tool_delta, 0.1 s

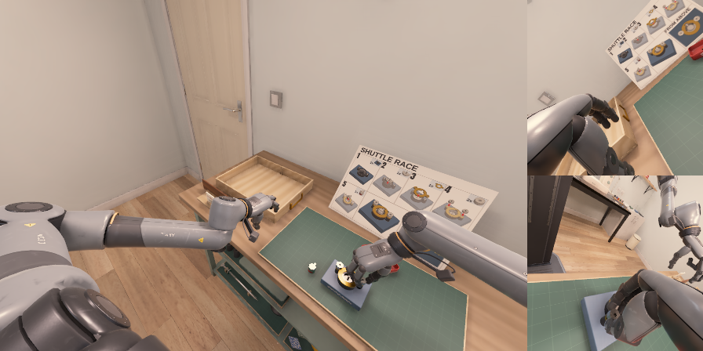R 283 566 293, 0 100 -1, -100 0 2, 11, tips 17 34 123, 25 61 125, 6 61 124, -13 40 61. L 7 515 485, 13 94 32, -64 33 -69, 69, tips 16 -4 124, 27 -89 125, 6 -89 125, -13 -40 67. Camera 1440, 0 57 82, 100 0 0

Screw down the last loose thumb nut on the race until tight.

R500500499500500534489t503519493i499488496m500493497r500500498 L500500500500500500501t500500500i500500500m500500500r500500500
